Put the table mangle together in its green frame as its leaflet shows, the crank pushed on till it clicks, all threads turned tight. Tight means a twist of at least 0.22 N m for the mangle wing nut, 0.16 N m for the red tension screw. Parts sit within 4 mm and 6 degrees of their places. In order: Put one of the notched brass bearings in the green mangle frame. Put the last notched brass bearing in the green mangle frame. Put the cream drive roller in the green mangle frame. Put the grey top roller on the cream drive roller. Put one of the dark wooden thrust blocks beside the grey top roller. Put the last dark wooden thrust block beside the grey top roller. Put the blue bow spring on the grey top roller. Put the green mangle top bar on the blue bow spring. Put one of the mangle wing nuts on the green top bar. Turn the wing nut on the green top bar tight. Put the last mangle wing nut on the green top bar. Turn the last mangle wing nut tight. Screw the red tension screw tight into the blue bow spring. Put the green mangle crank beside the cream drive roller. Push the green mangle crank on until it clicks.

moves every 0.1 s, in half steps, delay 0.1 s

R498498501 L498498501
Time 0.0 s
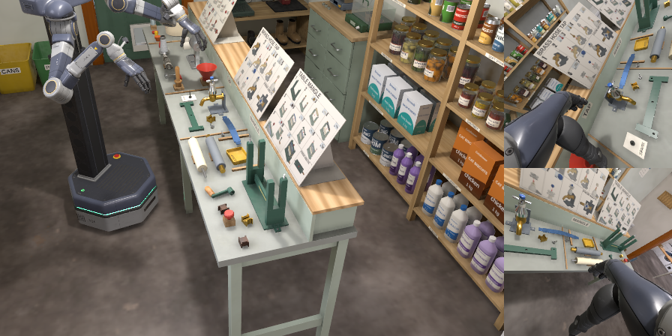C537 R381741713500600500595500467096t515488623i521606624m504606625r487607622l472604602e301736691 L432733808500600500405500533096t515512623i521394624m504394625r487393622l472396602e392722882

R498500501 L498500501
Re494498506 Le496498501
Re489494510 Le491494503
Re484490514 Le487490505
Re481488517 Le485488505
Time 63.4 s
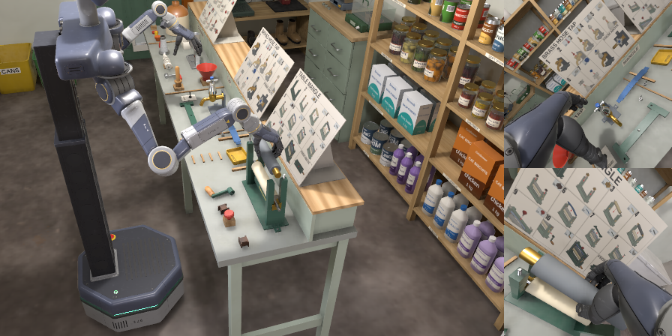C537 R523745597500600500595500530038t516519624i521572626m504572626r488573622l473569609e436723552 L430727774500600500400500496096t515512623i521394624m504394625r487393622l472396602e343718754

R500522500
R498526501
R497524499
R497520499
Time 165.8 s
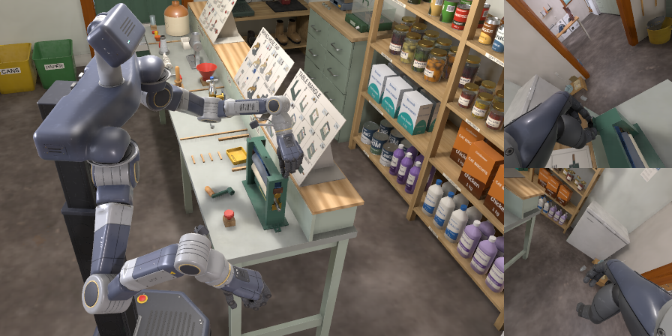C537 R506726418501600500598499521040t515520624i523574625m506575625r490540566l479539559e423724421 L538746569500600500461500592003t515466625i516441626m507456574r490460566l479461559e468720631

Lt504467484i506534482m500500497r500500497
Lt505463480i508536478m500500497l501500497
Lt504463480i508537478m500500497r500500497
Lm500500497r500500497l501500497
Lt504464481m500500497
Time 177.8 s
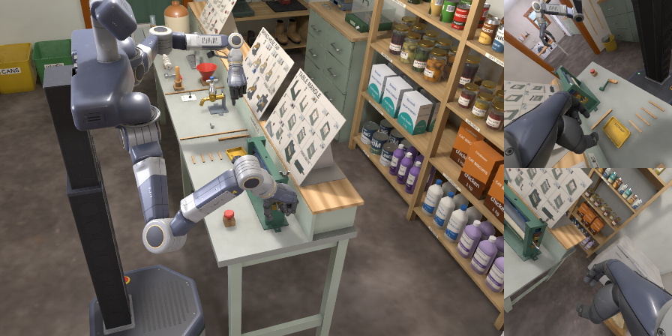C537 R528726495501600500584499554040t515520624i523574625m506575625r490540566l479539559e450724469 L489737681500600500489500599018t515476624i514428624m506457573r490460566l479461560e415681697

Le506546494
hold
hold
hold
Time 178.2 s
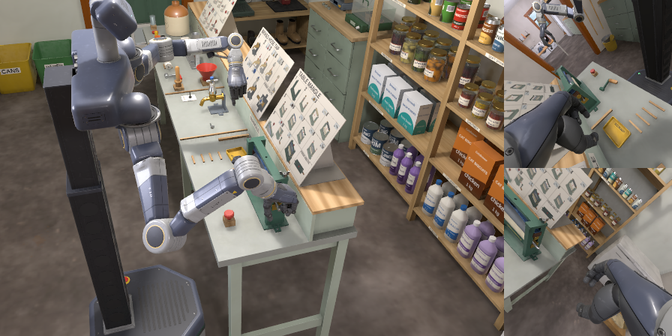C537 R528726495501600500584499554040t515520624i523574625m506575625r490540566l479539559e450724469 L489737681500600500489500599018t515476624i514428624m506457573r490460566l479461560e415689696

L496498501500498500500i499498500
L493502509500488500500t500499500i499501500
L489506517500474500500
L482512527499460498500
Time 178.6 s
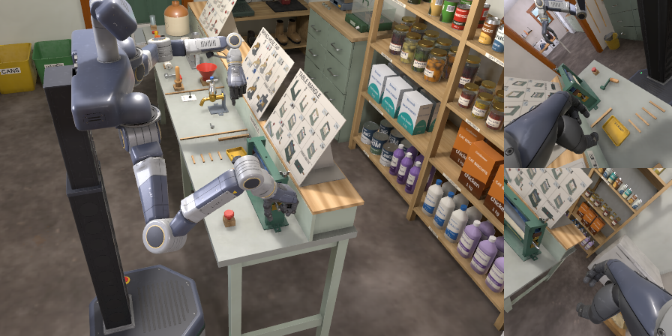C537 R529726495500600500584499554040t515520624i523574625m506575625r490540566l479539559e450724469 L488738683500600500482500598018t515475624i514428624m506457574r490460566l479461560e413690697

L477516538499448498500t500499500
L473520545500442500500
L470524547500440500500e432516500
L470528549500440500500e428514495
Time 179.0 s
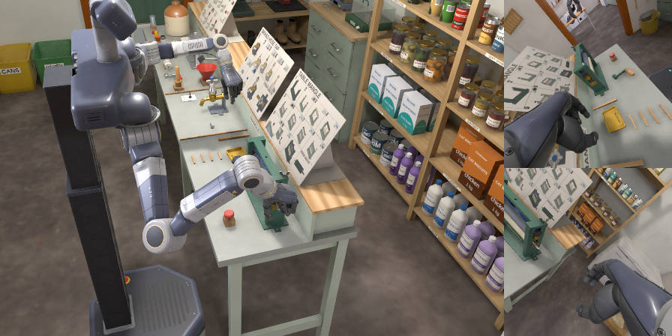C537 R528726495501600500584499554040t515520624i523574625m506575625r490540566l479539559e450724469 L483742691500600500445500584017t515474624i514428625m506457574r490460566l479461560e400694698

L469530551500440500500e433518491
L470534553500440500500i499499499e438520488
L470540553502440499500t501492498i500505498r500500499l500500499e442520484
L468546554502442499500t500499500i499500500r499500500l501500500e447520482
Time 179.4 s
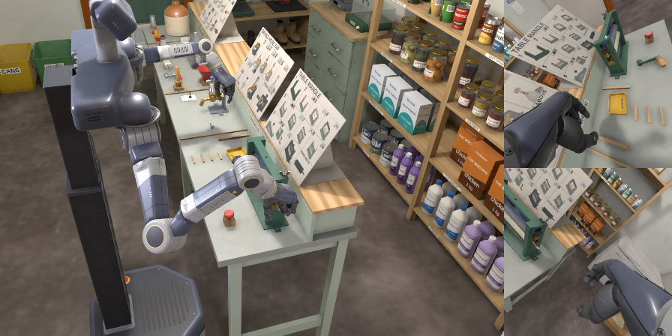C537 R528726495501600500584499554040t515520624i523574625m506575625r490540566l479539559e450724469 L477749703499600500413500550017t515474624i514428624m506457574r490460566l479461560e385698696

L468548554499442498500t500501500i499500500r499500500e454518482
L469554555499440498500i498499501r500500501
L468560554502440499500i499501500r501500500
L469564551503440501500
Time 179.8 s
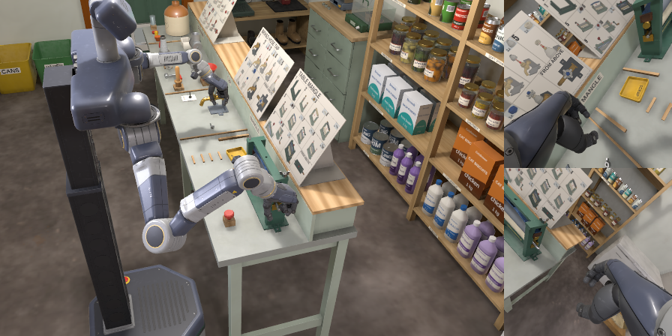C537 R528726495501600500584499554040t515520624i523574625m506575625r490540566l479539559e450724469 L470761716500600499400500506016t515473624i514428624m506457574r490460566l479461560e374702692

L470570549500440500500
L472576548500440500500e494520489
L473578545503442501500
L479574537503448501500
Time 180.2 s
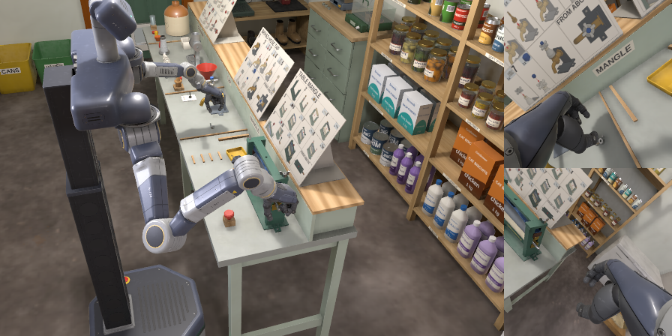C537 R528726495501600500584499554040t515520624i523574625m506575625r490540566l479539559e450724469 L464777727500600499408500462016t515474624i514428624m506457574r491460566l479461560e370707688

L483566529502456499500
L486550522502468499500t500499500i499499499
L490534514501478502500t501485496i500512496m500500499r499500498l500499498
L494518508t502473491i502524492m500500497r500500497l500500497
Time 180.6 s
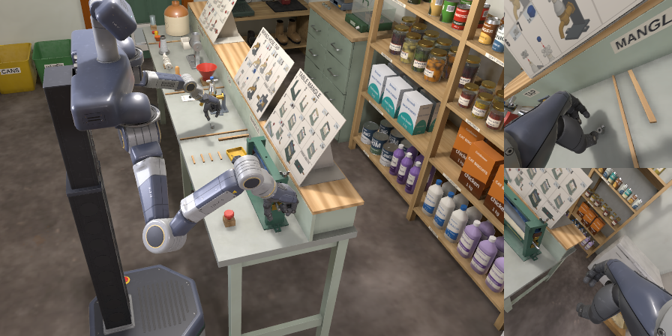C537 R528726495501600500584499554040t515520624i523574625m506575625r490540566l479539559e450724469 L461790733500600500423500436016t515473624i514429624m506457574r491460566l479461560e372715685

Lt504467485i504531487r500500497
L497498499502500499500t499514504i497490503m500499502r500500502l500500502
L499498498t498520506i495486505r500500502l500500502
hold
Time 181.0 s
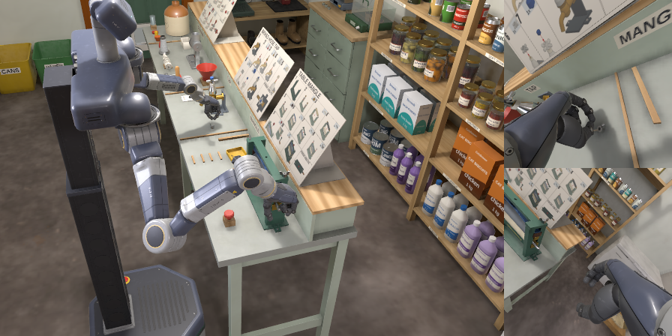C537 R528726495501600500584499554040t515520624i523574625m506575625r490540566l479539559e450724469 L461792733500600500425500434000t516460621i523441622m506457573r490460565l479461558e373717684

L498502501m500500501r500500501
L498516501i498499500
L498532501e513508500
L499540498e516510498
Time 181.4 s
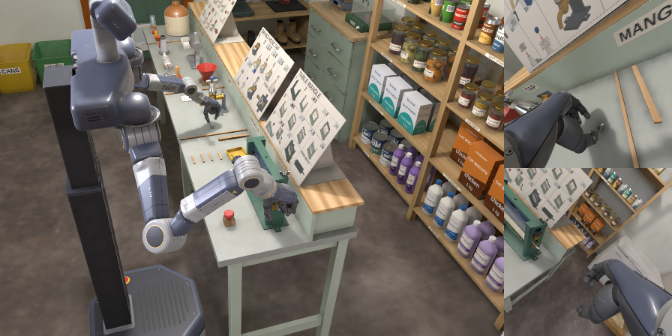C537 R528726495501600500584499554040t515520624i523574625m506575625r490540566l479539559e450724469 L461794733500600500425500434016t515474624i515431624m506456574r490460566l479461559e374718684

L500538500
L498530501
L497522499
L497510499
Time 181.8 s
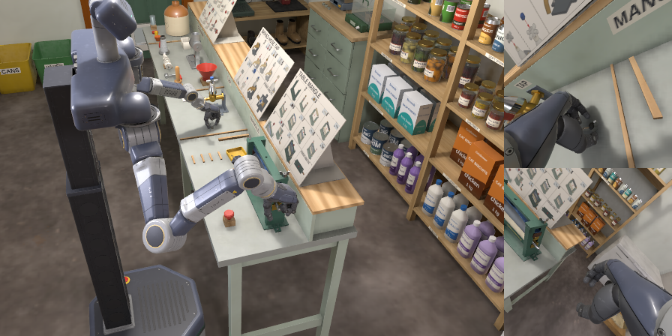C537 R528726495501600500584499554040t515520624i523574625m506575625r490540566l479539559e450724469 L461802734500600500425500434016t515475624i515431624m506456574r490460566l479461559e377720683

hold
Lt501494500i499501500
hold
hold
Lt500494500i499501500
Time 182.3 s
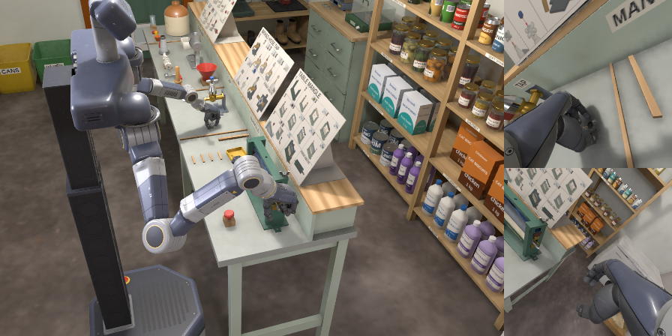C537 R528726495501600500584499554040t515520624i523574625m506575625r490540566l479539559e450724469 L461803733500600500425500434014t515472625i515431625m506456574r490460566l479461559e377720683

Lt500494500
Li499497500
Lt500493499
Lt500493499
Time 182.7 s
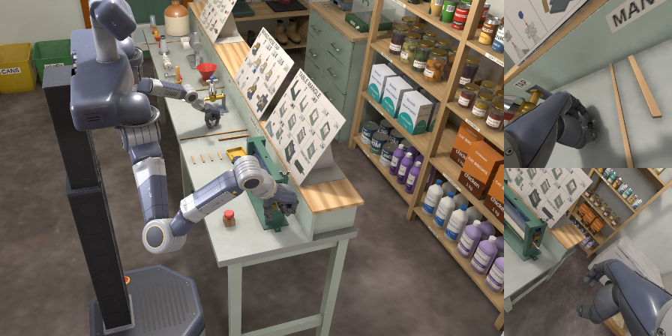C537 R528726495501600500584499554040t515520624i523574625m506575625r490540566l479539559e450724469 L461803733500600500425500434010t515469625i514431625m506456574r490460566l479461559e377720683

Lt500493499i499498499
Lt500494500i499498500
Lt500495500i499497500
Lt500494500i499497500
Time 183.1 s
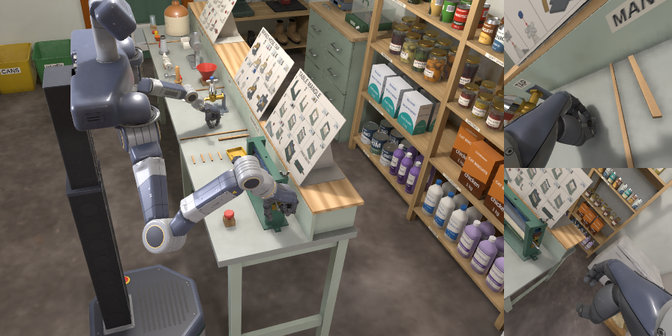C537 R528726495501600500584499554040t515520624i523574625m506575625r490540566l479539559e450724469 L461803733500600500425500434007t515463625i514428624m506456574r490460566l479461559e377720683

Lt501495498i500501499
Lt501491497i500507499m500500498r500500498l500500499
Lt502488495i501512498m500500497r500500497l500500497
Lt501488495i501512497m500500497l501500497
